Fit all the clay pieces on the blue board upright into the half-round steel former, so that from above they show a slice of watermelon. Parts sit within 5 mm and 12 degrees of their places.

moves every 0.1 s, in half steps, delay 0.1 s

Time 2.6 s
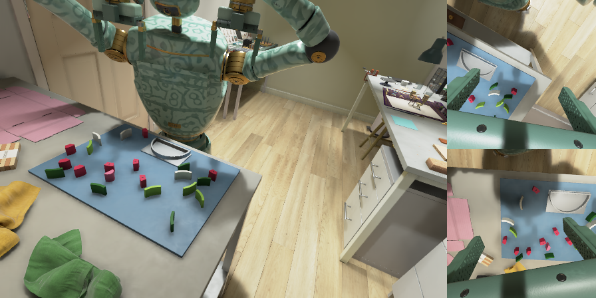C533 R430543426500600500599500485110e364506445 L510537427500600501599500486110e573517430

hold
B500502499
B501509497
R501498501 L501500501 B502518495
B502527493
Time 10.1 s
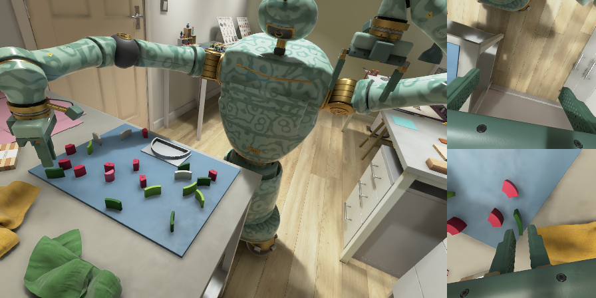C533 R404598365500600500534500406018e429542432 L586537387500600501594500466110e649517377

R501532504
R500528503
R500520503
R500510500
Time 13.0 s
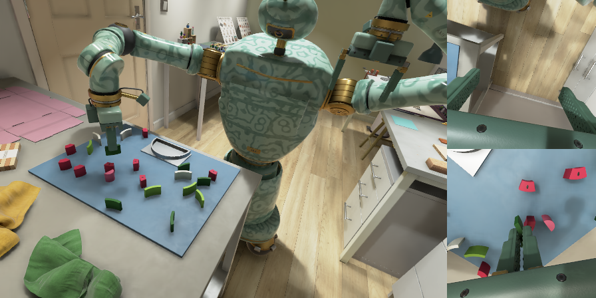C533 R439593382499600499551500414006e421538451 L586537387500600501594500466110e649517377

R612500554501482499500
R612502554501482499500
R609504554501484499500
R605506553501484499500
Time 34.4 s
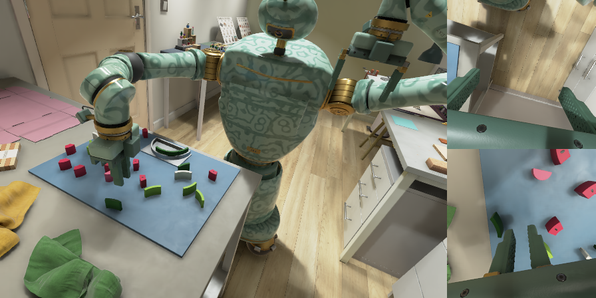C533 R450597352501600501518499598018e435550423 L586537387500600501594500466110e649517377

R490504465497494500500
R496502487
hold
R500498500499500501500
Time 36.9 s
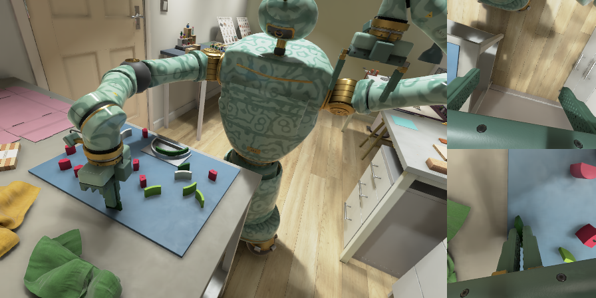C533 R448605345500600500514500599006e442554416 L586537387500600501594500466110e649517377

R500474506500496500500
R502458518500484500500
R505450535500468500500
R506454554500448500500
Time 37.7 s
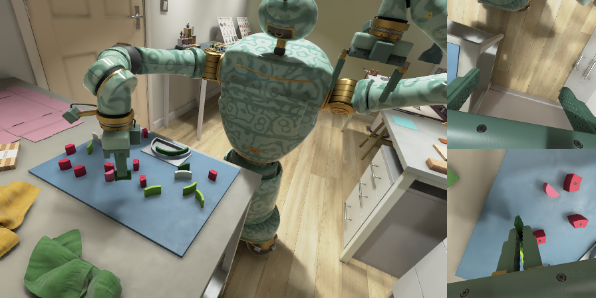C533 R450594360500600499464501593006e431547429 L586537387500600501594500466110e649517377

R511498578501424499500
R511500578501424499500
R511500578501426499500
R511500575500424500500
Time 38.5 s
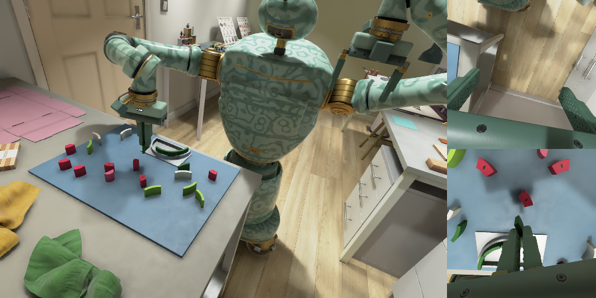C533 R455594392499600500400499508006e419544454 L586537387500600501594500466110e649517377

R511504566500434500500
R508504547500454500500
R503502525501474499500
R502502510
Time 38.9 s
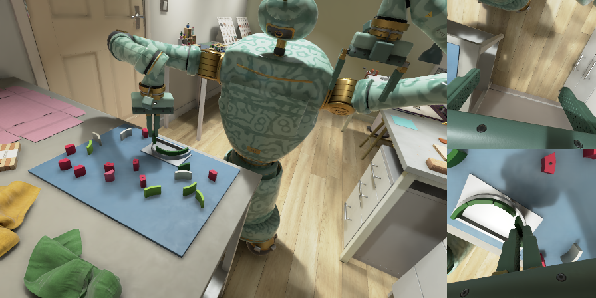C533 R457595406499600499407499463006e417545465 L586537387500600501594500466110e649517377

R501500504
R501498501501500501500
hold
R500500500500500500500
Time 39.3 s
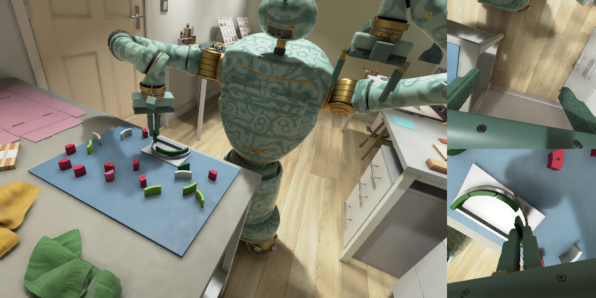C533 R457595407500600500409500459006e417545466 L586537387500600501594500466110e649517377

hold
R501504501
R501508501
R500514500
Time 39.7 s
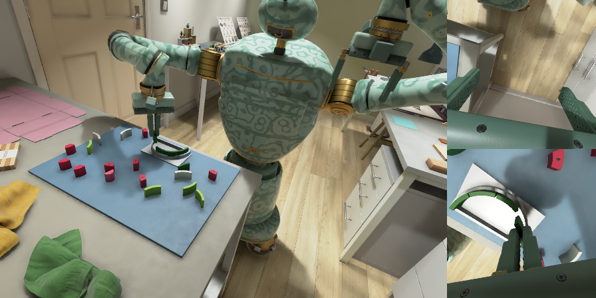C533 R457596407500600500409500459006e417545466 L586537387500600501594500466110e649517377

R500518500
R500522500500498500500
R500524497499494499500
R501522496499490499500
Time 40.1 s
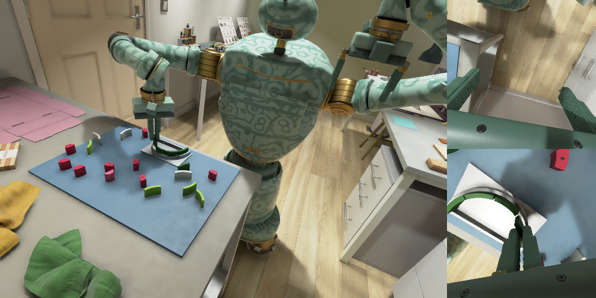C533 R457600407500600500409500458006e417547466 L586537387500600501594500466110e649517377

R500518494500488500500
R501512496500492500500
R501508499500496500500
R500504500
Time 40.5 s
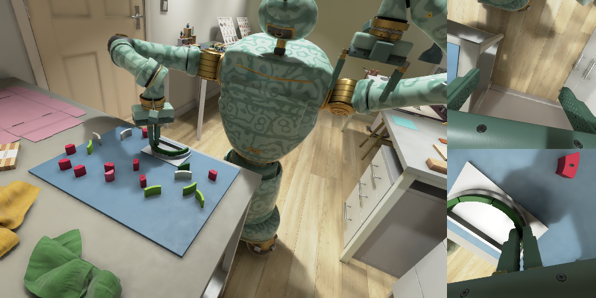C533 R457604406500600500412501452006e417548465 L586537387500600501594500466110e649517377

R500502500500500500504
hold
hold
hold
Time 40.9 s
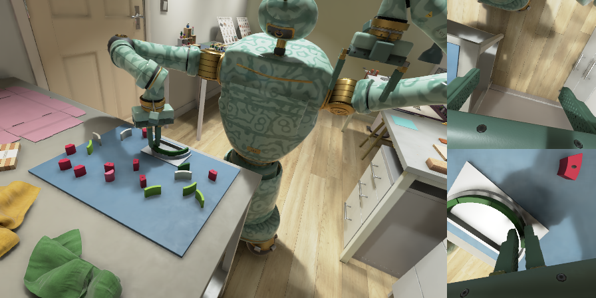C533 R457605406500600501413501451010e417549465 L586537387500600501594500466110e649517377

hold
hold
R501488501
R501476501500500500508
R501468501
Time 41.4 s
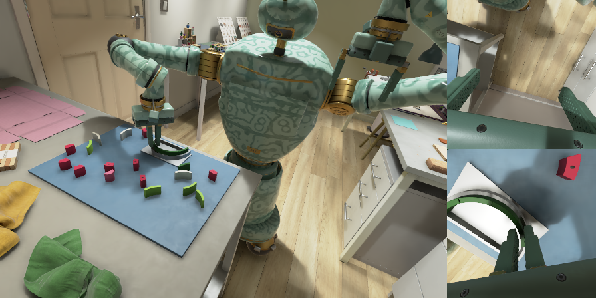C533 R457603406500600500413501451010e417548465 L586537387500600501594500466110e649517377

R503464500500504500500
R511472491500516500500
R521484484500532500500
R532494476500550500500
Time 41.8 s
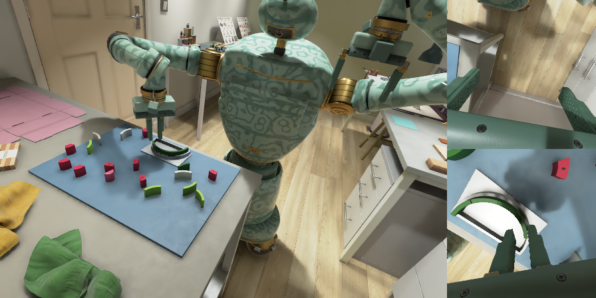C533 R459597404500600500409500459018e417546463 L586537387500600501594500466110e649517377

R538498470500562500500
R542500468500568500500
R543498467500568500500
R543498467500568500500e518502445
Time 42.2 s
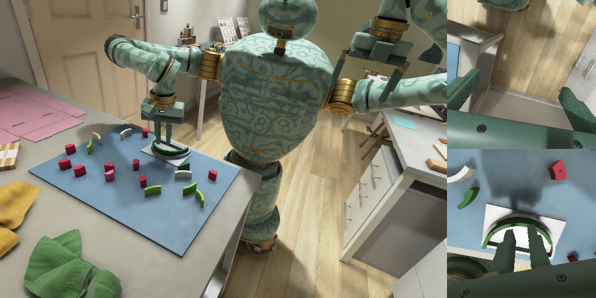C533 R467597398500600501400500504018e419547453 L586537387500600501594500466110e649517377

R544500470500568500500e521502447
R544502470499568501500
R543504467499568501500
R542504468499564499500
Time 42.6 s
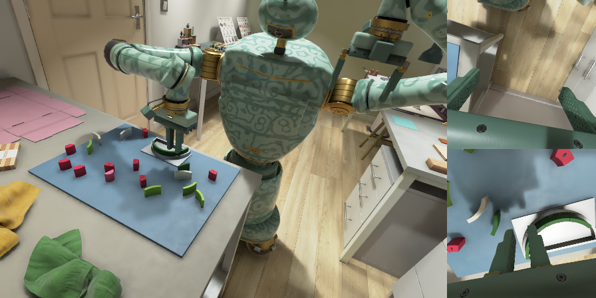C533 R476597391499600501415499552018e424548441 L586537387500600501594500466110e649517377

R536504471499558499500
R525504483500542500500
R514502491500524500500
R506500497
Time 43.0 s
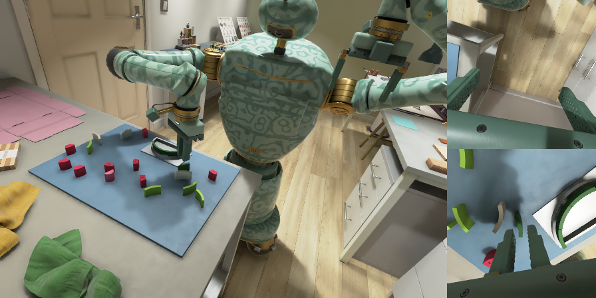C533 R483598385499600501441499581018e429551431 L586537387500600501594500466110e649517377

hold
hold
hold
R500512503
R500524503
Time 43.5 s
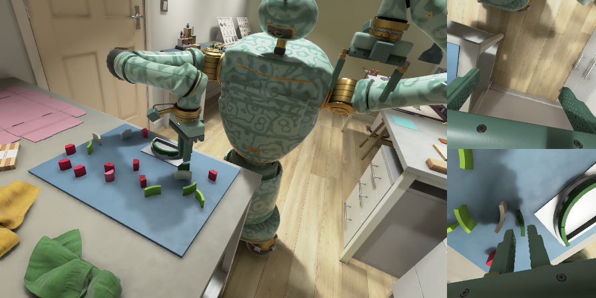C533 R483599385499600501441499581018e429552431 L586537387500600501594500466110e649517377

R500530500
R500528500
R501520501
R501512501
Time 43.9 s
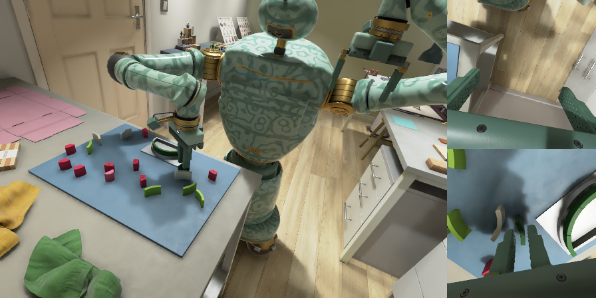C533 R483605385499600501441499581018e429554431 L586537387500600501594500466110e649517377

hold
hold
R500500500499502499489
hold
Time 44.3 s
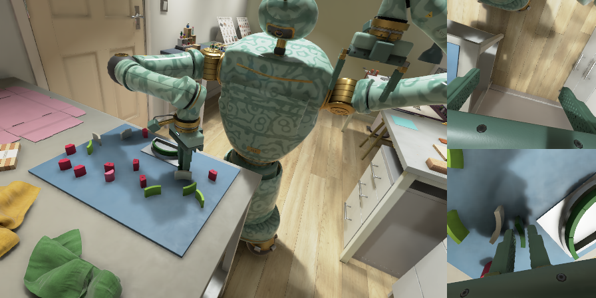C533 R483606385500600500441500581012e429556431 L586537387500600501594500466110e649517377

R500498503500500500500
hold
hold
R500500500500500500497
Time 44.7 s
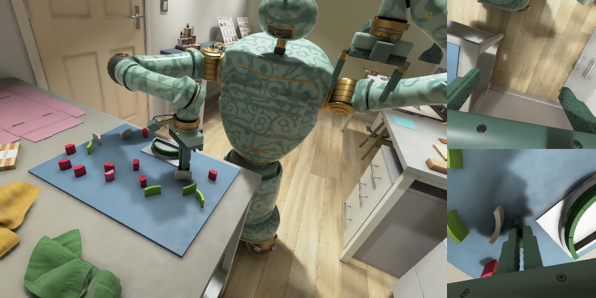C533 R483606385500600500441500581006e429556432 L586537387500600501594500466110e649517377

hold
hold
hold
R501486501
R500474503
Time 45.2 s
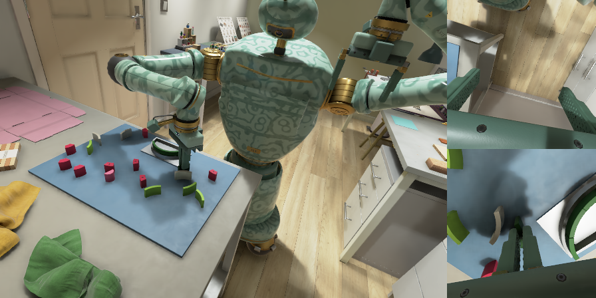C533 R483606385500600500441500581006e429556431 L586537387500600501594500466110e649517377

R494460509500496500500
R486452517500488500500
R464456540500470500500
R441468566500452500500
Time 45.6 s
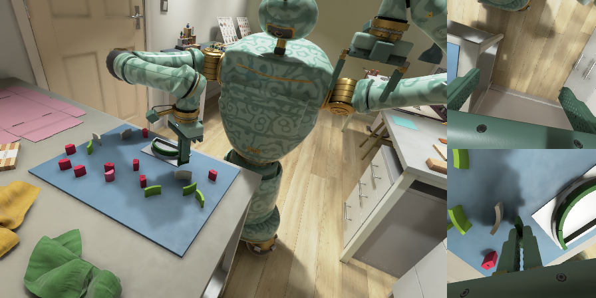C533 R482598387500600500438500579006e428551433 L586537387500600501594500466110e649517377

R426486581500442500500
R419498589501436501500
R423504587501438501500
R430504580501442501500
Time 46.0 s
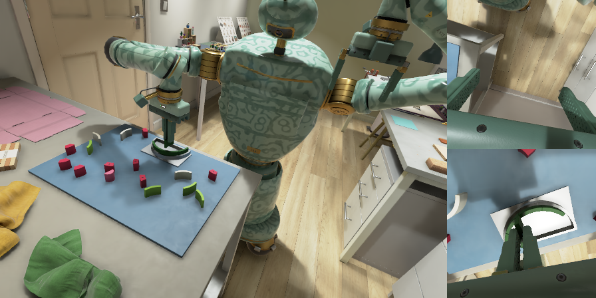C533 R467594403500600500412500548006e419547455 L586537387500600501594500466110e649517377

R453504557501460501500
R472502534501476501500
R489502514
hold
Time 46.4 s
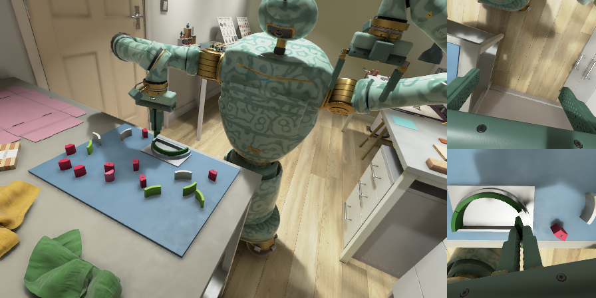C533 R457595415500600500402500518006e416548474 L586537387500600501594500466110e649517377

hold
R500500500500500500500
hold
R500504500
R500508500
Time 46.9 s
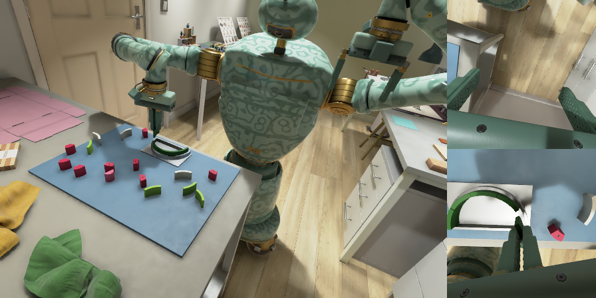C533 R456596415500600500401500517006e416548474 L586537387500600501594500466110e649517377

R500514500
R500516500500498500500
R499514496500492500500
R497510494500486500500
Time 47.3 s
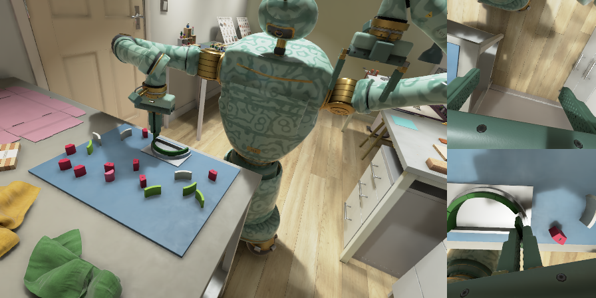C533 R456598415500600501401500517006e416549474 L586537387500600501594500466110e649517377

R499512496500488500500
R500516500
R499520501499500499500
R497520503
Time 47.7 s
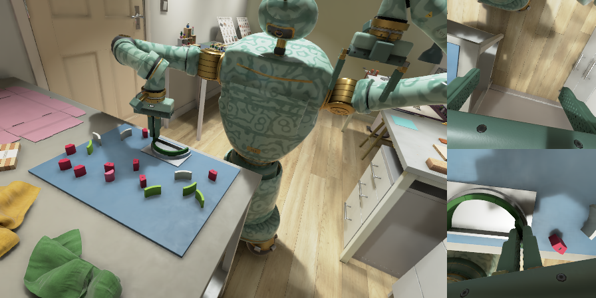C533 R456602414500600501400500509006e416550474 L586537387500600501594500466110e649517377

R499512501500502500500
R500504500500502500504
R500502500
hold
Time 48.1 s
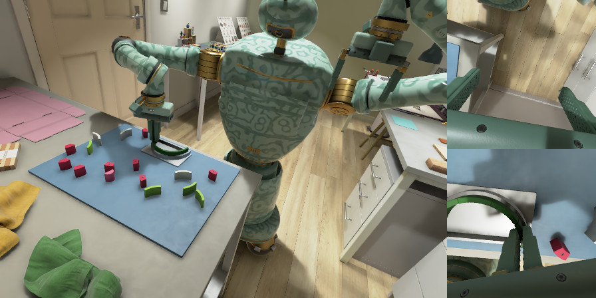C533 R456605414500600500401500510006e416551474 L586537387500600501594500466110e649517377

hold
hold
hold
hold
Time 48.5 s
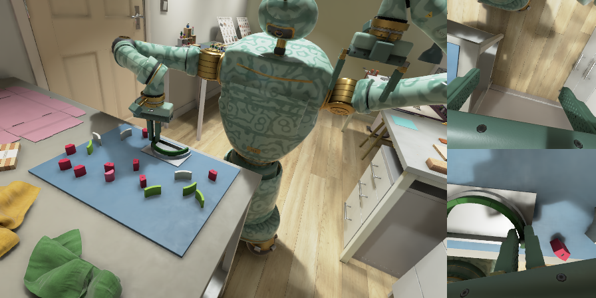C533 R456605414501600500401501511010e416551474 L586537387500600501594500466110e649517377

hold
R501486501
R501474501499500501508
R500464500
R493460499500498500500
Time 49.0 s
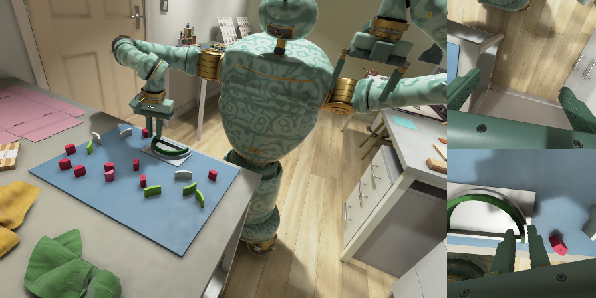C533 R456601415500600500401500510018e416550474 L586537387500600501594500466110e649517377

R470468490501492499500
R446482481501486501500
R419494471501480501500
R399500463500474500500
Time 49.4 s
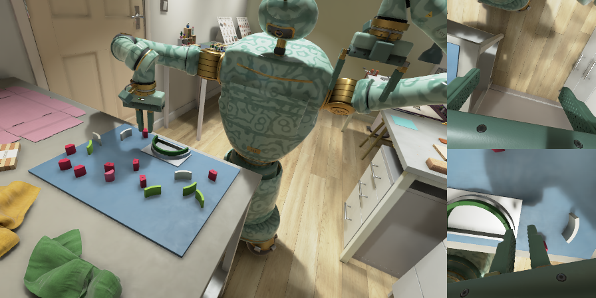C533 R447596411500600500400500503018e416549475 L586537387500600501594500466110e649517377

R391502460499472501500
R391506460499472501500
R396508463499474501500
R405508466500476503500
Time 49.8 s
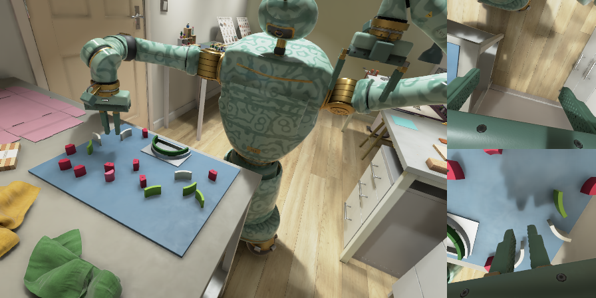C533 R424597403501600500402501483018e416549474 L586537387500600501594500466110e649517377

R433506477500482503500
R462504488499490501500
R483502495
R496500499
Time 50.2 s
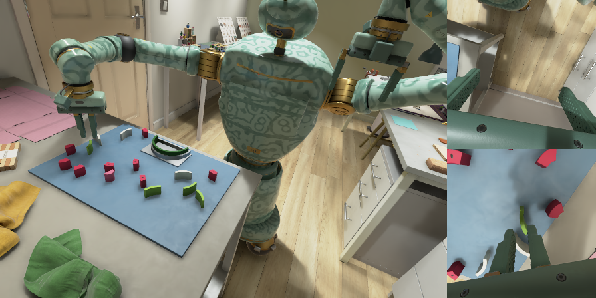C533 R412598398501600500404501472018e416548470 L586537387500600501594500466110e649517377

hold
hold
R501510501
R500522500e500498500
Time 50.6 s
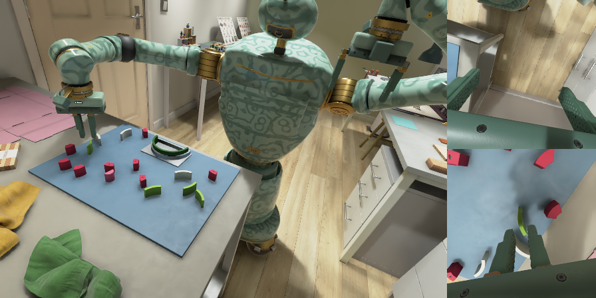C533 R412598398501600500404500472018e416548470 L586537387500600501594500466110e649517377

R500526500500498500500
R503522500
R501518501
R500510500
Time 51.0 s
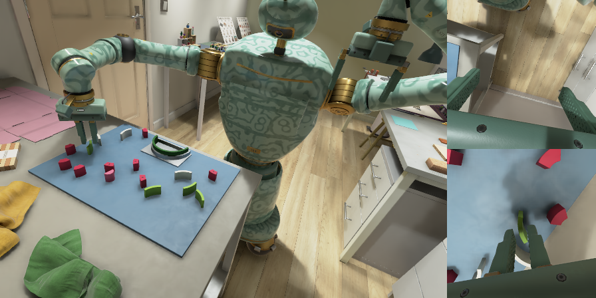C533 R412604398501600500404501471018e416549470 L586537387500600501594500466110e649517377

R500504500
R501500501
hold
R500498500500500500489
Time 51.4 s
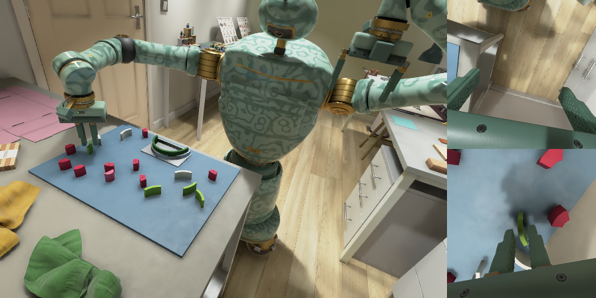C533 R412605398501600500404501471018e416549470 L586537387500600501594500466110e649517377

R500498500
hold
hold
hold
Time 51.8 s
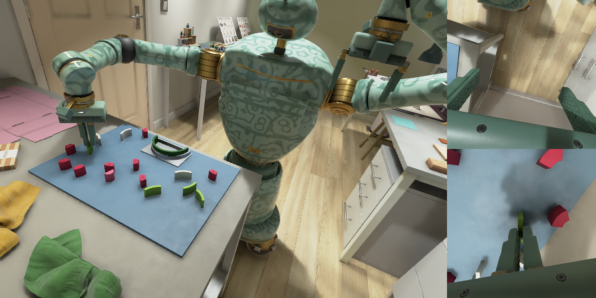C533 R412605398501600500404501471006e416549469 L586537387500600501594500466110e649517377

hold
R501500501500500500497
hold
hold
R500488500
